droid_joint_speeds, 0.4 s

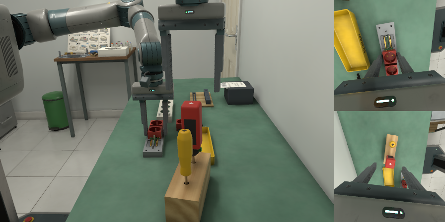R joints 118 29 -116 72 -64 87 -41, 716 -240 268, 0 0 -100, -98 21 0, 94. L joints 98 14 -112 94 97 -70 167, 599 9 36, 0 -1 -100, -100 0 0, 54. Torso joints 645. Base. Camera 697 -825 443, -6 93 -37, 100 5 -4

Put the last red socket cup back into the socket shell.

[0.00, 0.00, 0.00, 0.00, 0.00, 0.00, 0.00, 0.26, 0.14, 0.07, 0.04, -0.04, 0.15, -0.09, -0.15, 0.57, 0.001, 0.000, 0.000, 0.000]
